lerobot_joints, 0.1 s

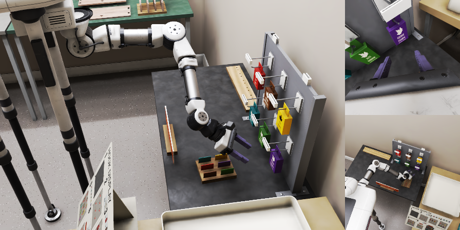R joints 3 90 121 93 -21 -55 77, 756 -446 827, 71 -41 -57, -53 -85 -5, 64. Torso joints 683. Base. Camera 289 -1301 1769, 17 76 -62, 97 -26 -5
{"j1.pos": 2.6, "j2.pos": 89.7, "j3.pos": 121.5, "j4.pos": 93.4, "j5.pos": -20.6, "j6.pos": -54.9, "j7.pos": 76.9, "grip.pos": 58, "t1.pos": 683.0, "forward.pos": 0.0, "left.pos": 0.0, "turn_left.pos": 0.0}

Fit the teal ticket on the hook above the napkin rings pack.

{"j1.pos": -3.0, "j2.pos": 92.2, "j3.pos": 123.6, "j4.pos": 99.7, "j5.pos": -17.3, "j6.pos": -46.3, "j7.pos": 80.3, "grip.pos": 57, "t1.pos": 682.9, "forward.pos": 0.0, "left.pos": 0.0, "turn_left.pos": 0.0}
